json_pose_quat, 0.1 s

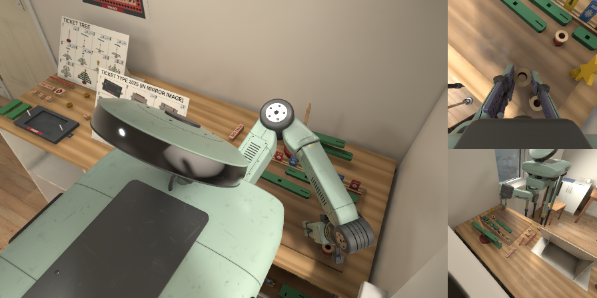R 453 -236 83, 44 37 -82, 65 -76 1, 31. Base. Camera -133 -242 986, 60 33 -73, 48 -88 0
{"arm": {"position": [0.453, -0.236, 0.083], "rotation": [0.102, -0.895, -0.331, -0.282], "gripper": 0.031}, "base": [0.000, 0.000, 0.000]}

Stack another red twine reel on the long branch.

{"arm": {"position": [0.490, -0.219, 0.113], "rotation": [0.108, -0.891, -0.338, -0.282], "gripper": 0.018}}
